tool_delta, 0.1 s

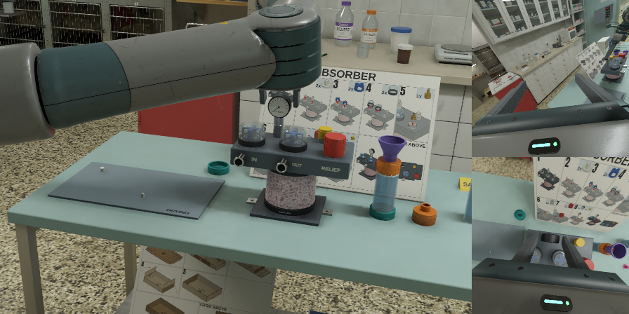R 105 336 1192, 10 93 36, 96 0 -26, 62. L -517 132 1315, 81 20 55, 53 17 -83, 128. Base. Camera 575, 1 37 93, 100 -3 0

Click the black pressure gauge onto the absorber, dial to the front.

R509494450 L500500500 B500500500
